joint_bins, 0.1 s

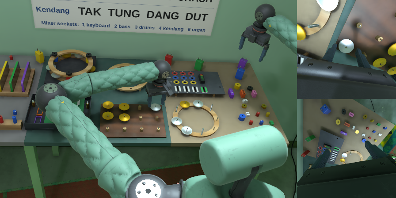R joints 109 30 -93 72 -76 101 -94, 922 -172 281, 0 0 -100, -68 -73 0, 110. L joints 96 53 -95 111 93 -88 -96, 731 247 43, 0 0 -100, -43 90 0, 59. Torso joints 513. Base. Camera -487 271 1166, 74 1 -67, 10 -99 10

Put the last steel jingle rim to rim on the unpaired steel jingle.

128 128 128 128 128 128 128 255 127 128 128 129 127 129 128 138 128 128 128 128
